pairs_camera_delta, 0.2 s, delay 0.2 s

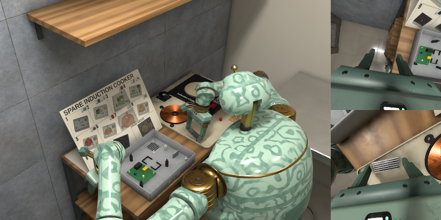R 131 101 1582, -18 85 50, -54 -51 67, 86. L -224 253 1183, -29 58 76, 66 -46 60, 59. Base. Camera 1079, 1 -79 -61

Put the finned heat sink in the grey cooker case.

R: position x=+1 y=+5 z=+3 rotation rx=+0.0 ry=+0.0 rz=+0.1 | L: position x=+0 y=+0 z=+0 | base forward=+0 left=+0 turn_left=+0.0
